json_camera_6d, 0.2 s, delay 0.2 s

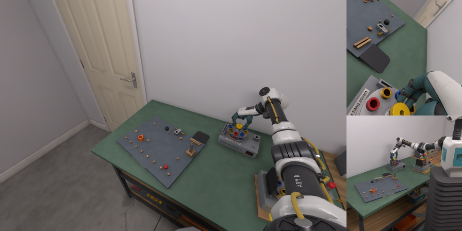R 385 57 780, -1 78 62, -81 -37 46, 29, tips 16 24 125, 24 69 126, 6 68 125, -10 41 66, -21 39 59. Base. Head -22 38. Camera 1524, 0 -78 -62
{"arm": {"position": [0.385, 0.057, 0.780], "rotation": [-0.589, 0.501, -0.634, -0.808, -0.372, 0.456], "gripper": 0.029, "thumb": [0.016, 0.024, 0.125], "index": [0.024, 0.069, 0.126], "middle": [0.006, 0.068, 0.125], "ring": [-0.010, 0.041, 0.066], "little": [-0.021, 0.039, 0.059]}, "base": [0.000, 0.000, 0.000], "head": [-0.386, 0.663]}

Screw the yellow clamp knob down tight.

{"arm": {"position": [0.385, 0.057, 0.779], "rotation": [-0.773, 0.394, -0.497, -0.635, -0.479, 0.606], "gripper": 0.012, "thumb": [0.016, 0.040, 0.120], "index": [0.023, 0.062, 0.123], "middle": [0.006, 0.064, 0.123], "ring": [-0.010, 0.041, 0.063], "little": [-0.021, 0.039, 0.057]}, "base": [0.000, 0.000, 0.000], "head": [-0.385, 0.663]}
